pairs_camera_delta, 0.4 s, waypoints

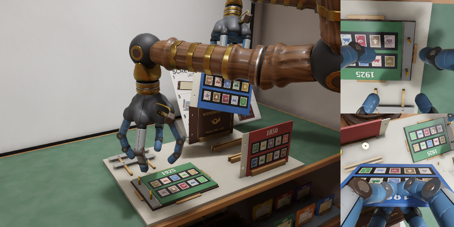R 185 -137 952, -11 99 -4, -86 -7 50, 4, tips 0 -11 178, 11 -1 177, -1 12 177, -12 1 177. L -52 114 792, 2 94 35, -26 35 -90, 92, tips 0 56 179, 55 0 179, 0 -56 179, -55 0 179. Base. Camera 506, -2 -94 -34

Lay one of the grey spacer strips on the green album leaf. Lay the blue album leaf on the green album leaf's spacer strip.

R: position x=-17 y=+13 z=-25 rotation rx=-13.7 ry=+8.2 rz=+5.8 grip=-4 thumb thumb_x=-2 thumb_y=+28 thumb_z=-21 index index_x=-36 index_y=+8 index_z=-29 middle middle_x=+6 middle_y=-39 middle_z=-33 ring ring_x=+40 ring_y=-12 ring_z=-35 | L: position x=+40 y=-78 z=-8 rotation rx=-0.9 ry=-3.0 rz=-1.3 grip=+54 thumb thumb_x=+0 thumb_y=+29 thumb_z=+0 index index_x=+31 index_y=+0 index_z=+0 middle middle_x=+0 middle_y=-31 middle_z=+0 ring ring_x=-30 ring_y=+0 ring_z=+0 | base forward=+0 left=+0 turn_left=+0.0
